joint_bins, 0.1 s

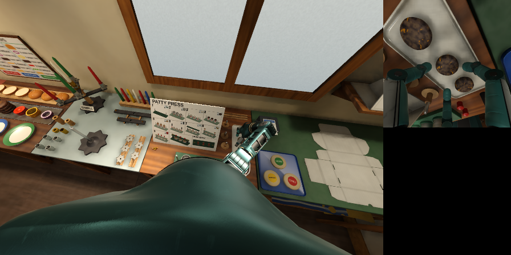R joints 38 33 60 35 -81 119, 500 -247 32, -10 7 -99, -91 -41 6, 72, tips 0 -44 152, 38 22 152, -38 22 152. Torso joints 738. Base. Camera 97 11 797, 50 9 -86, 17 -99 0

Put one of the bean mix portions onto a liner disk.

128 128 125 128 130 126 124 128 128 128 128 128 128 128 128 128 128 128 128 128
